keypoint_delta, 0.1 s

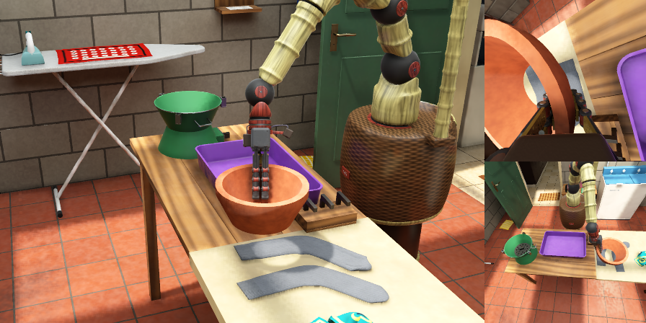R 55 767 1476, 1 92 -39, -3 39 92, 23. Base. Camera 926, 0 42 91, 100 -1 0

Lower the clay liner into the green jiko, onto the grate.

R500496505499504511501488468 B490442500
